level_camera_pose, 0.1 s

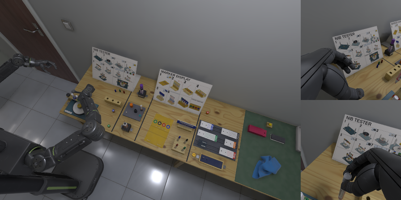R -475 1130 635, -46 87 19, 36 -1 93, 9, tips 13 25 105, 20 47 105, 5 47 105, -8 35 49, -18 34 44. L -711 1032 747, 52 76 -38, -58 0 -81, 41, tips 13 -13 105, 20 -66 106, 5 -66 105, -9 -34 55, -18 -32 50. Base. Camera 1382, 0 90 44, 100 0 0
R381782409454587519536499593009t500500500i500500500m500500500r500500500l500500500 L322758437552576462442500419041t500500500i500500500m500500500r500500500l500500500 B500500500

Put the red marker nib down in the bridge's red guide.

R368782405454587518536500593000t501508498i499495498m500496498 Lt500501500
